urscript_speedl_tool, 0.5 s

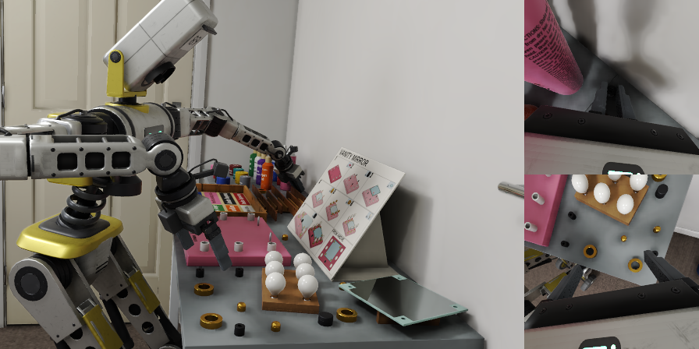R -78 314 883, 36 88 31, 65 0 -76, 110. L 179 404 1956, 51 73 44, 65 0 -76, 16. Base. Camera 430, 2 18 98, 100 -8 0

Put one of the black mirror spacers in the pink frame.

speedl(in_tool([0.000, 0.000, 0.000, 0.00, 0.00, 0.00]), a=5) # right
rq_move(0) # right
speedl(in_tool([0.049, 0.035, -0.137, -0.38, 0.00, 0.39]), a=5) # left
rq_move(231) # left
set_base([0.000, 0.000, 0.000])
